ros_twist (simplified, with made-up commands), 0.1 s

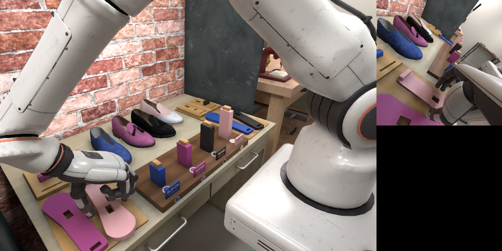R 466 292 44, 1 1 -100, -5 -100 -1, 64, tips 21 24 177, 34 109 179, 9 109 178, -14 57 94, -30 55 84. Base. Camera 28 453 495, 60 -64 -48, -73 -68 0

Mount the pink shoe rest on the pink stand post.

twist: {linear: {x: -0.001, y: -0.007, z: -0.043}, angular: {x: 0.00, y: 0.00, z: 0.00}}
gripper: {position: 0.064}
thumb: {thumb_x: 0.000, thumb_y: 0.000, thumb_z: 0.000}
index: {index_x: 0.000, index_y: 0.000, index_z: 0.000}
middle: {middle_x: 0.000, middle_y: 0.000, middle_z: 0.000}
ring: {ring_x: 0.000, ring_y: 0.000, ring_z: 0.000}
little: {little_x: 0.000, little_y: 0.000, little_z: 0.000}
cmd_vel: {linear: {x: 0.000, y: 0.000}, angular: {z: 0.00}}
